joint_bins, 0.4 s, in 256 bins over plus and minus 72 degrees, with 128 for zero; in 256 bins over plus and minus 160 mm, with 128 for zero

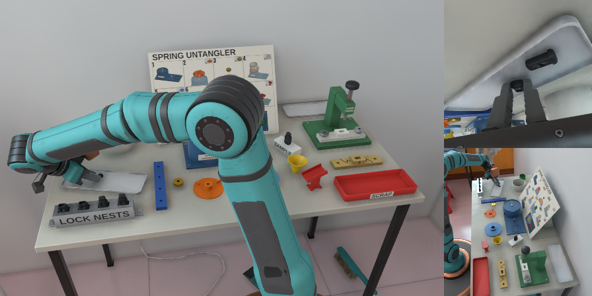R joints -49 14 104 -38 82 124, 588 393 22, 30 -58 -75, 89 45 0, 16. Base. Camera -351 371 771, 74 -30 -60, -38 -93 0

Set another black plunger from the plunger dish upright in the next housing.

128 127 127 128 129 127 23 128 128 128
